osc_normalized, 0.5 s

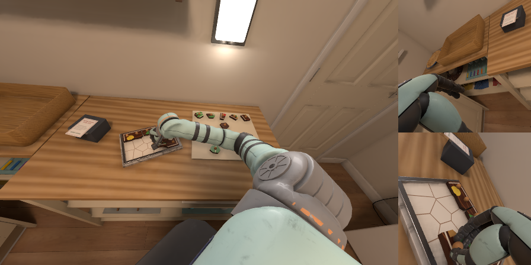R 512 -204 68, 0 0 -100, 99 10 0, 7, tips 13 29 104, 20 49 105, 6 49 105. L 375 417 302, 0 0 -100, -100 0 0, 81, tips 13 10 103, 18 -89 104, 3 -90 105. Base. Head -42 42. Camera 124 -56 578, 46 -50 -73, -67 -74 9

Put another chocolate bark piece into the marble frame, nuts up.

[0.007, -0.005, -0.090, -0.001, 0.002, 0.142, 1.00, 0.000, 0.000, 0.000, 0.000, 0.000, 0.000, 0.000, 0.000, 0.000, 0.000, 0.000, 0.000, 0.000, 0.000, 0.000, -1.00, 0.000, 0.000, 0.000, 0.000, 0.000, 0.000, 0.000, 0.000, 0.000, 0.000, 0.000, 0.000, 0.000, 0.000]
